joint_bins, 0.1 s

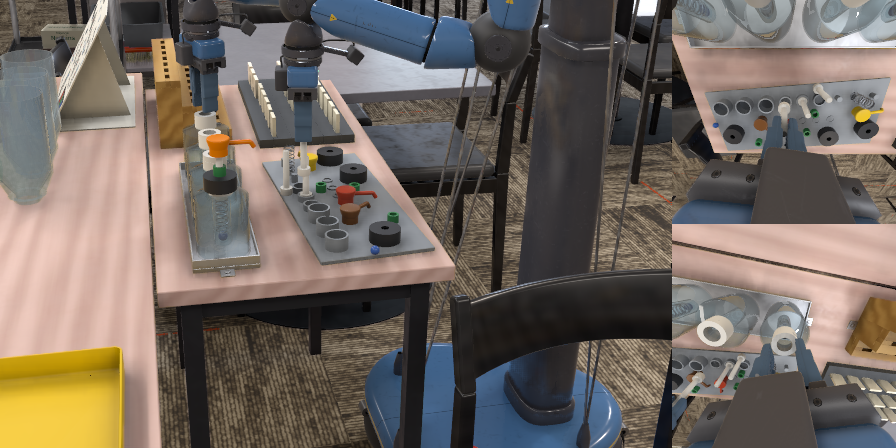R joints -13 23 76 0 -99 -7, 562 -104 160, 0 0 -100, 34 -94 0, 33. L joints -23 1 104 0 -105 12, 409 75 153, 0 0 -100, -19 -98 0, 10. Torso joints 828. Base. Camera 664 1560 697, -19 -88 -43, -98 20 1

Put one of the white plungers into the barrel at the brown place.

125 125 133 128 126 131 88 133 137 126 128 121 121 0 128 128 128 128
